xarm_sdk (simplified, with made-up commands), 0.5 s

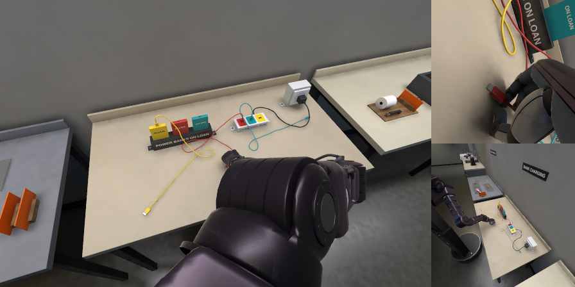R 233 -479 2, -12 -36 -92, 91 -41 5, 0, tips 15 31 91, 15 48 92, 5 36 62, -8 34 55, -18 33 50. Base. Head -61 53. Camera 85 -69 718, 29 -53 -80, -88 -48 0
arm.set_servo_cartesian([233.2, -478.9, 1.9, 177.1, 22.3, 64.4])
arm.set_gripper_position(0)
arm.move_thumb(14.5, 31.3, 90.6)
arm.move_index(15.4, 47.6, 91.7)
arm.move_middle(5.3, 36.2, 62.4)
arm.move_ring(-8.1, 34.0, 55.4)
arm.move_little(-17.6, 33.0, 49.8)
base.move(0.0, 0.0, 0.0)
head.move(-61.3, 52.7)

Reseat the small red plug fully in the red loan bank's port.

arm.set_servo_cartesian([232.5, -479.2, 0.5, 177.3, 23.3, 64.5])
arm.move_thumb(14.2, 31.9, 90.1)
arm.move_index(15.4, 46.6, 91.5)
arm.move_middle(5.3, 36.2, 62.5)
arm.move_ring(-8.8, 34.0, 55.1)
arm.move_little(-17.5, 33.0, 50.3)
base.move(-0.1, 0.2, 0.0)
head.move(-61.2, 52.8)
